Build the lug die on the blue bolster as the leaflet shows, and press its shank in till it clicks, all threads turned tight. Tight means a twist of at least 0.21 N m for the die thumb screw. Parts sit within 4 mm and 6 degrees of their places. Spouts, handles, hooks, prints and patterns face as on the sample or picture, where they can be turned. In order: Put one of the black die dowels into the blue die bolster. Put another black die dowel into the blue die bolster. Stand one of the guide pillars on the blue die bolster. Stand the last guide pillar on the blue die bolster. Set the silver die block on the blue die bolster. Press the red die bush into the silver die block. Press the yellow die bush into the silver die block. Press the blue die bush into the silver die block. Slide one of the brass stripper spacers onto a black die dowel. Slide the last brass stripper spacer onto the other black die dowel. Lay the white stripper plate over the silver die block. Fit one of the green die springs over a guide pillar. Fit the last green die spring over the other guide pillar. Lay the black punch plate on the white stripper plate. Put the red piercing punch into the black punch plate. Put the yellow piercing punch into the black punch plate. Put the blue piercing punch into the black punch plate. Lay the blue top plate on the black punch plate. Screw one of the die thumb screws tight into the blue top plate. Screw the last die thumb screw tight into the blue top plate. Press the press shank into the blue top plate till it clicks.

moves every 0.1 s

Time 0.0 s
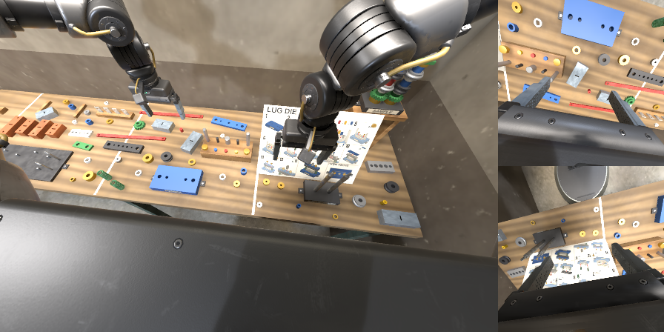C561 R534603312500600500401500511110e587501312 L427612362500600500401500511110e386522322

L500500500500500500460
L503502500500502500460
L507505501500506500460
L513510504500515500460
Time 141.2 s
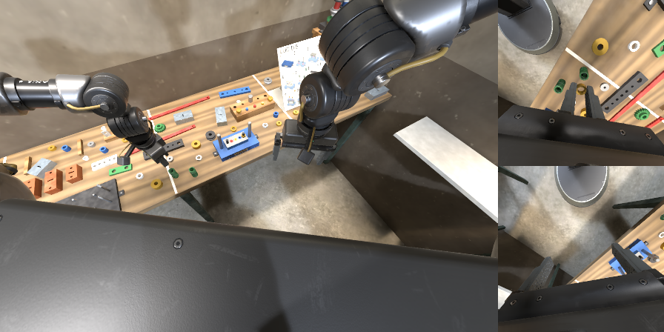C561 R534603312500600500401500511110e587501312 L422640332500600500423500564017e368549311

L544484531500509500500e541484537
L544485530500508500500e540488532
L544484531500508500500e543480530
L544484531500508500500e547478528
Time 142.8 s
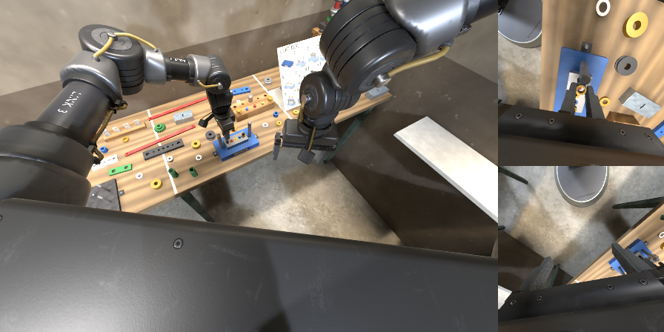C561 R534603312500600500401500511110e587501312 L474652370500600500452500588017e430552340

L500513499
hold
hold
hold
L500500500
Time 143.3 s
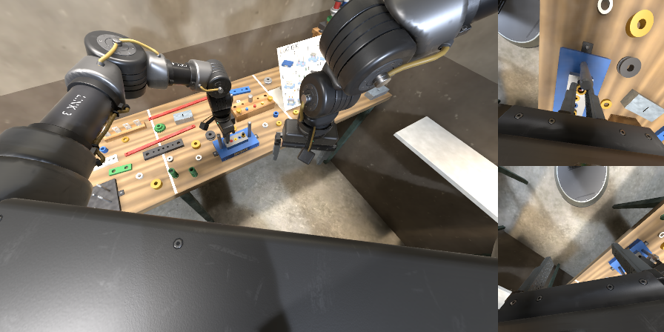C561 R534603312500600500401500511110e587501312 L474655370500600500452500588017e431555340

L501501500
L501502500
L500503500
L500505500
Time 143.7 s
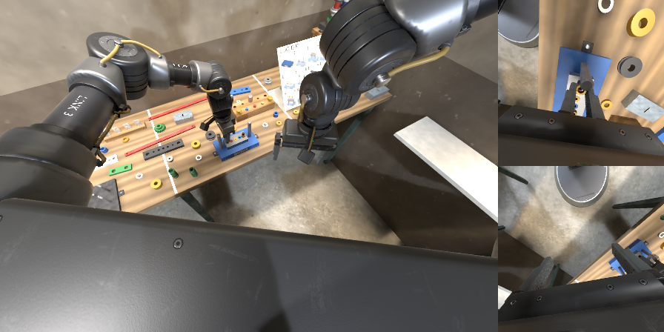C561 R534603312500600500401500511110e587501312 L474656370500600500452500588017e431555340

L500506499
L500508499
L499510500
L499509500
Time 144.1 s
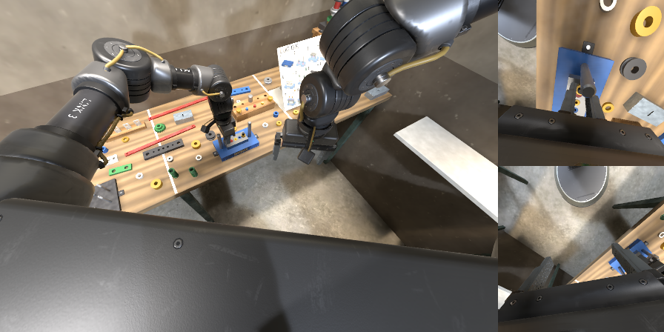C561 R534603312500600500401500511110e587501312 L475659370500600500452500588017e432557340

L500507500
L500506500
L500504500
hold
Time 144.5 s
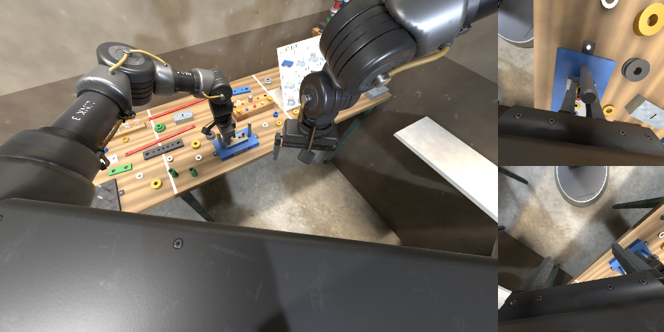C561 R534603312500600500401500511110e587501312 L475661370500600500452500588017e432559340

hold
L500500500499500500536
hold
hold
hold
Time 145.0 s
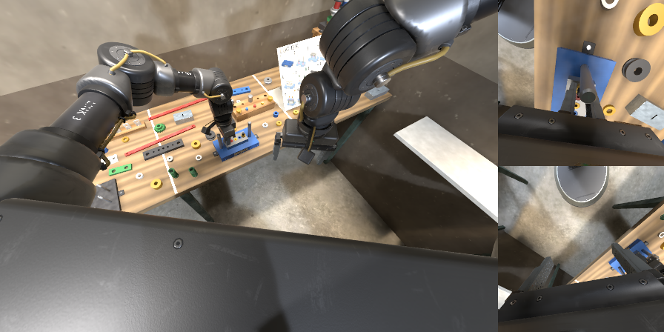C561 R534603312500600500401500511110e587501312 L475661370500600499452500588017e432559340

hold
hold
hold
hold
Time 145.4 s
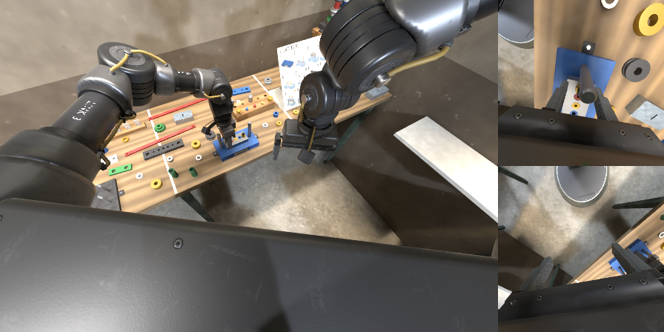C561 R534603312500600500401500511110e587501312 L475661370500600499452500588047e433559340

hold
hold
L500499500
L500494500
L499487499
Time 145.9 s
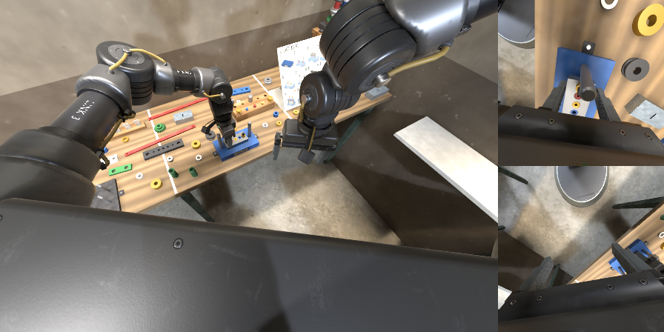C561 R534603312500600500401500511110e587501312 L475660370500600499452500588053e432559340

L493478496
L485473492
L471475485500499500500
L458483479e453483494
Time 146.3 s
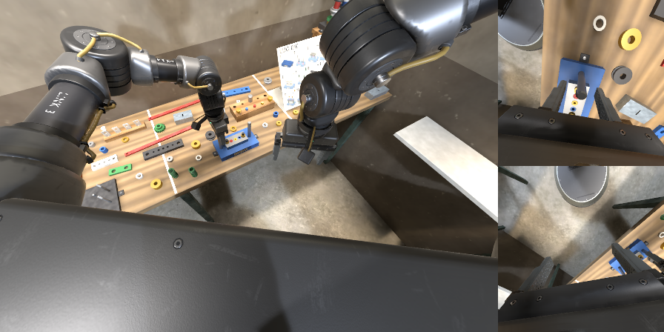C561 R534603312500600500401500511110e586501312 L466650366500600500452500587053e422552340

L450492478
L447497480
L445500484
L445500488
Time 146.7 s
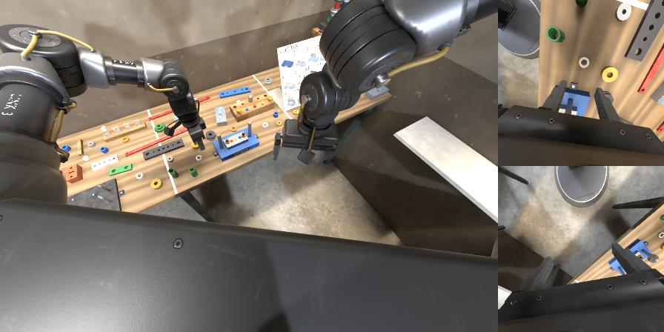C561 R534603312500600500401500511110e587501312 L444649358500600500451500587053e401549334

L444500490500499500500e453496478
L445500491e457494477
L444500492e460495475
L443499494e461497473
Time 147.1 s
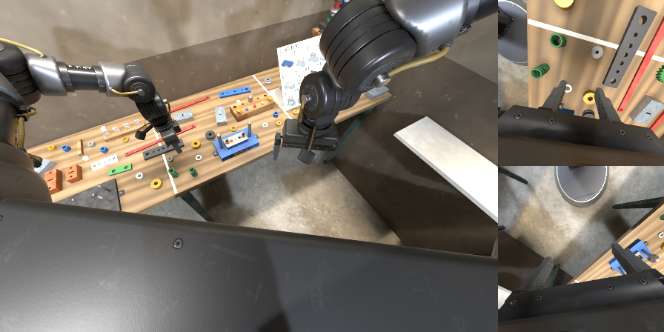C561 R534603312500600500401500511110e587501312 L421649354500600500451500587053e383547324

L444499495e464496473
L443500495
L443499496500499500500
L443500496
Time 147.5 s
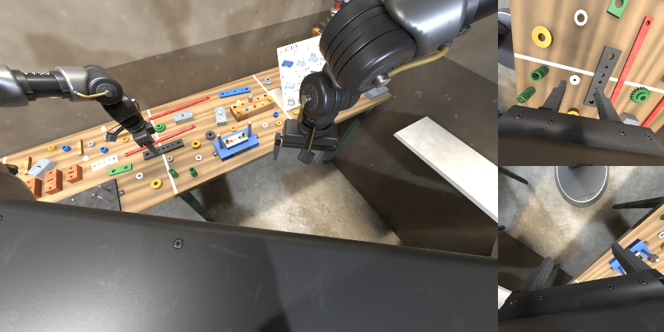C561 R534603312500600500401500511110e587501312 L398649352500600500450500587053e369546312

L444499496
L444500496
L444500497
L444500497500499501500
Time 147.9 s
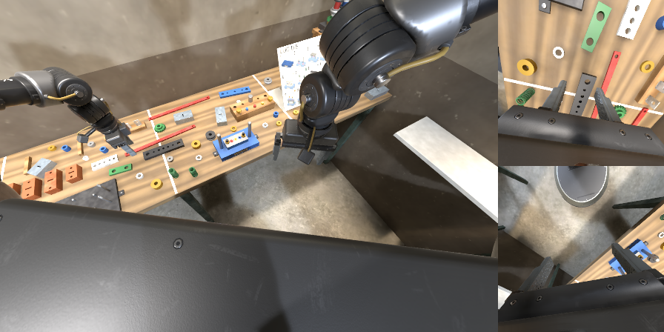C561 R534603312500600500401500511110e587501312 L375649351501600500450500587053e360547302

L443499496
L444499496
L444501496
L444503497
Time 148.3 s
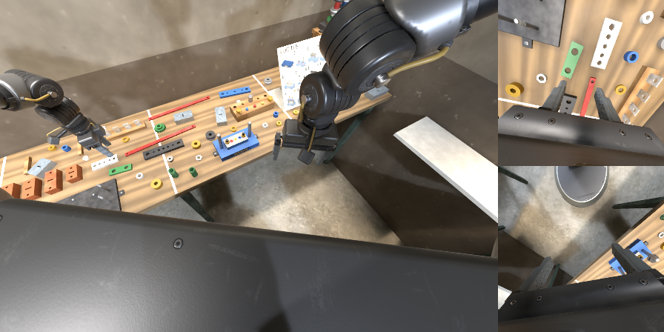C561 R534603312500600500401500511110e587501312 L351649349500600500449500586053e357548296

L445510497
L451517498
L463525498
L477529499500499501500
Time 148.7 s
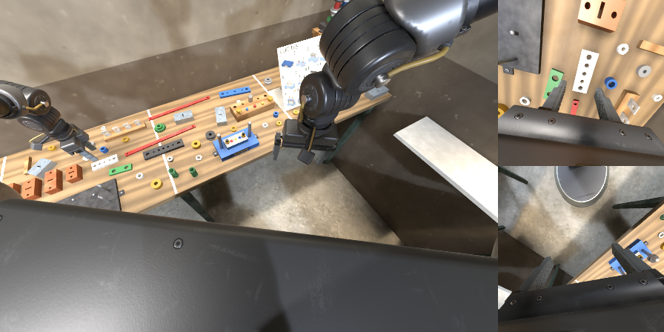C561 R534603312500600500401500511110e587501312 L333657348500600499449501586053e359554299

L489526500
L497518500
L500509500501500500500
hold
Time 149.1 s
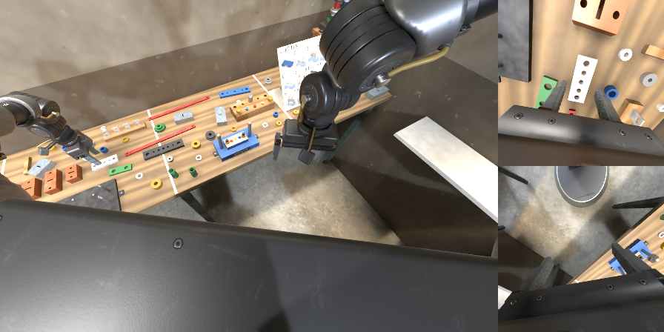C562 R534603312500600500401500511110e587501312 L331663348500600500449500586053e362561302

L500500499
hold
hold
L501504501
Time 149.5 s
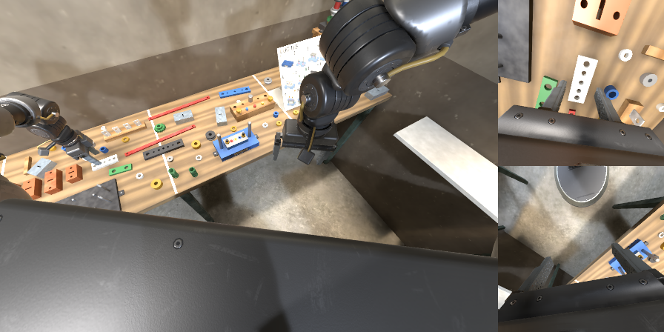C561 R534603312500600500401500511110e587501312 L331663348500600500449500586053e362561302

L501510501500501500500
L501517501500502500500
L501521501500502500500
L501520501
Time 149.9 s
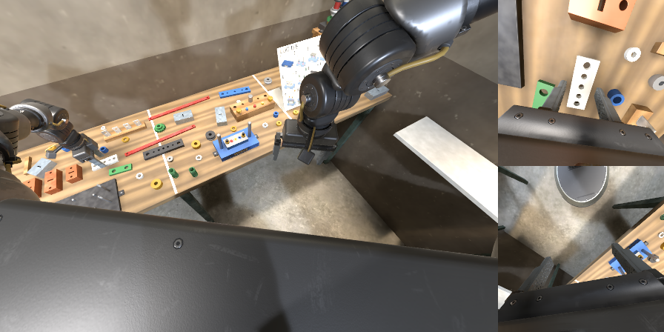C561 R534603312500600500401500511110e587501312 L331671348500600500451500587053e364566304

L500514500
L500507500
hold
hold
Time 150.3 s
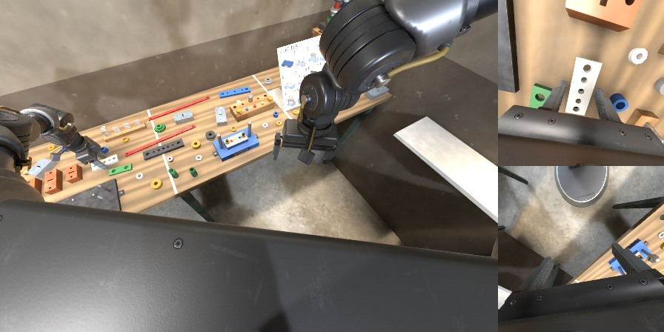C561 R534603312500600500401500511110e587501312 L331673348500600500451500587053e366570305

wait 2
L500500500500500500460
L500500500500500500460
L500500500500500500460
hold
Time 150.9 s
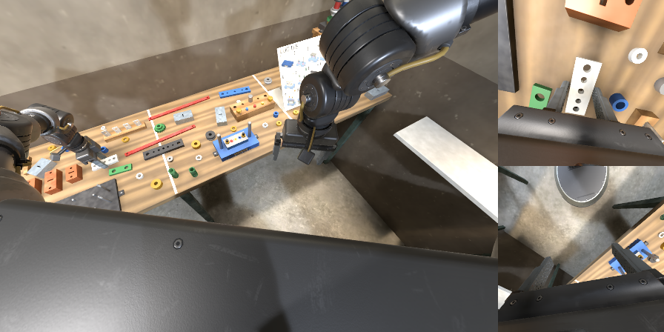C561 R534603312500600500401500511110e587501312 L331673348500600500450500587039e367570305

L501499500500500500460
hold
L500496500
L500490500
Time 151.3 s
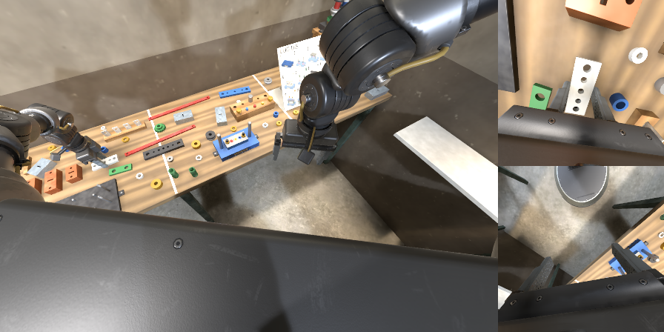C561 R534603312500600500401500511110e587501312 L332673348500600500451500587040e366570305

L501479500
L504467500
L510457501
L518450502
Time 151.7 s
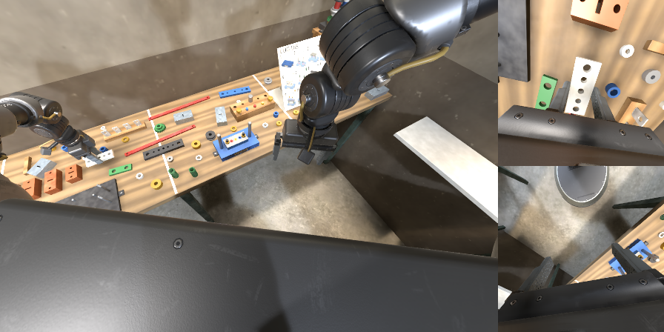C562 R534603312500600500401500511110e587501312 L333662348500600500450500587040e361560301

L528451504
L539458506
L548467508
L554476509
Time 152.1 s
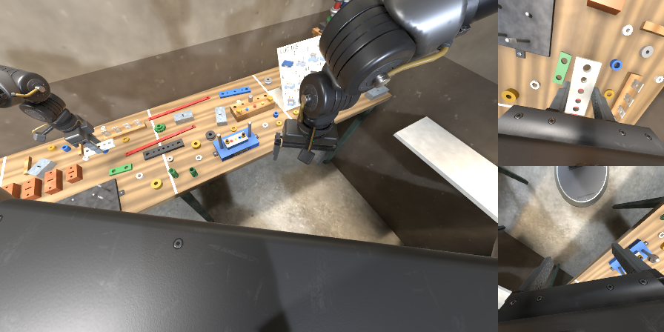C561 R534603312500600500401500511110e587501312 L347645351500600500450500587040e357549296

L557483510500501500500
Re501500500 L558486510e509491513
L558486510e511491516
L557487509e513492518
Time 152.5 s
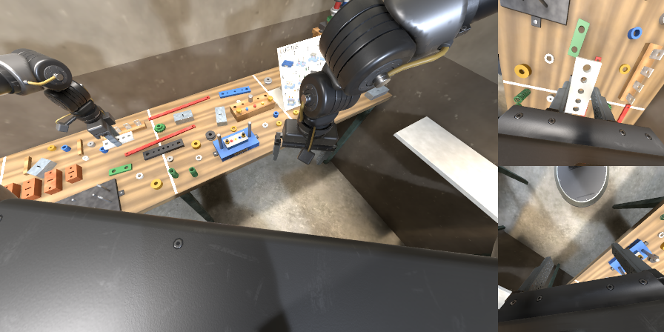C561 R534603312500600500401500511110e587501312 L371638355499600500451499587040e360545300

L557487509e518493522
L557487509
L557486510
L557487509e527490527
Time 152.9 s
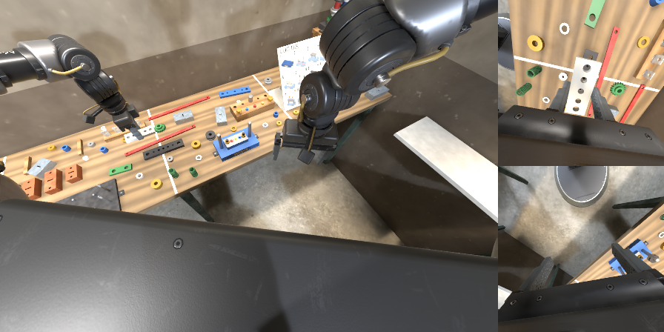C561 R534603312500600500401500511110e587501312 L394633359499600500451499587040e367543310

L557486509e531484528
L557486509e534486528
L557486509e534489526
L557487509e539486526
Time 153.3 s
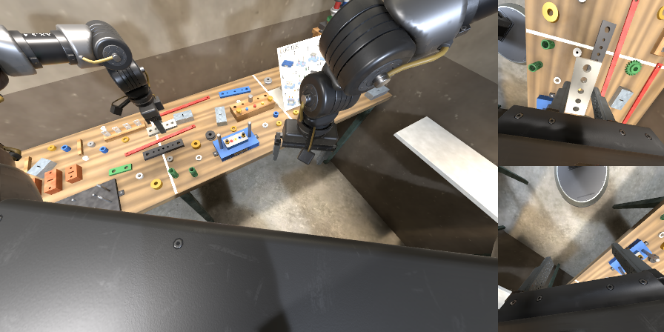C561 R534603312500600500401500511110e587501312 L417628364499600500451499587040e380537321

L556487509e541484524
L557486509e542487522
L556486509e542493520
L556486509500501499500e546494519
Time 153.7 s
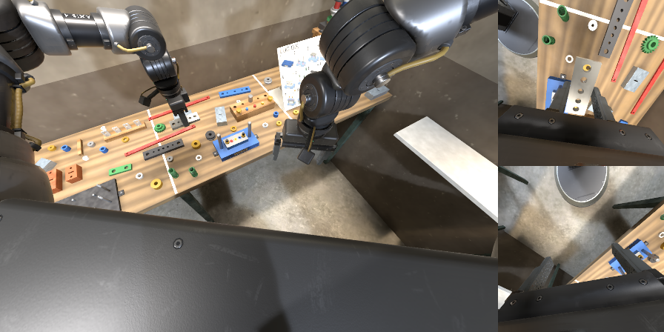C562 R534603312500600500401500511110e587501312 L440623368499600500451499587040e397532331

L557487509e549487516
L557487509e552484513
L557492509e554492512
L556501509e555504511
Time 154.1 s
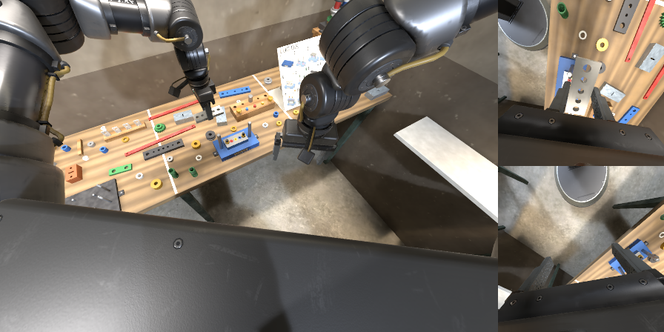C561 R534603312500600500401500511110e587501312 L464619372500600500452500588040e418528337

L550517508e549514509
L540534507
L527546505
L516554503
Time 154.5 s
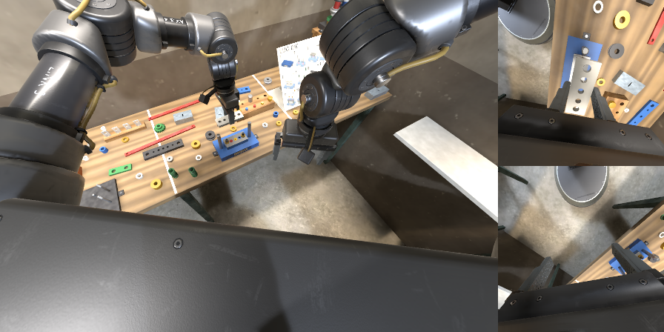C561 R534603312500600500401500511110e586501312 L481631375500600500452500588040e436537340

L508553501
L503548500
L500536500
L499525499
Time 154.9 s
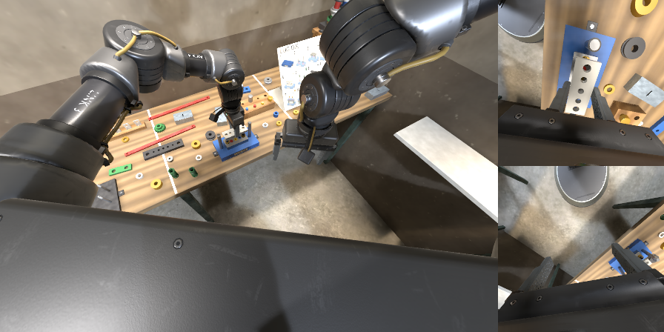C562 R534603312500600500401500511110e587501312 L484651375500600500452500588040e442552340

L500513500
hold
hold
hold
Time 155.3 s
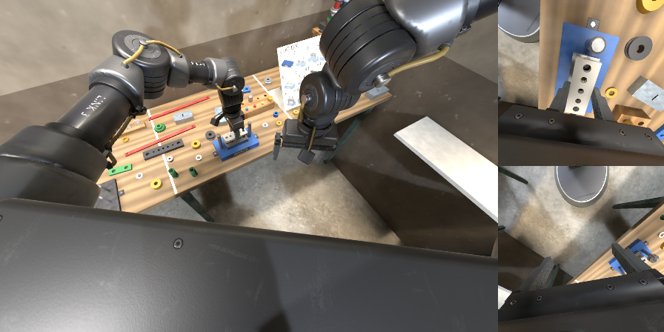C561 R534603312500600500401500511110e587501312 L484655375500600500452500588040e443555340

L499499498
L499499498500500501500
hold
L500500499
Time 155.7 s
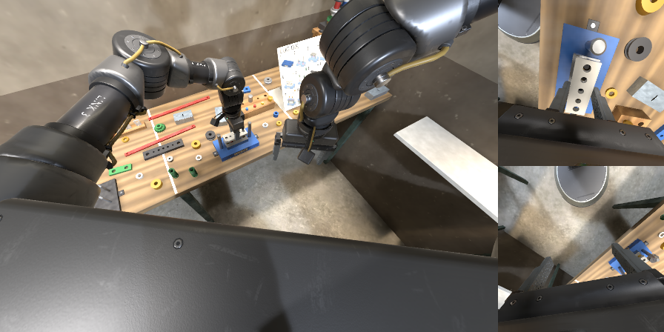C562 R534603312500600500401500511110e587501312 L484655375499600500452500588040e443555340

L500501499
L500502499
L500503500
L500504500
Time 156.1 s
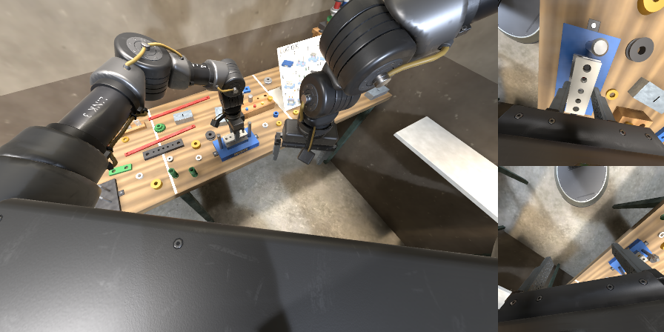C561 R534603312500600500401500511110e587501312 L484656375499600500452500588040e443556340

L500506500
L500506500
L500505499
L500503499
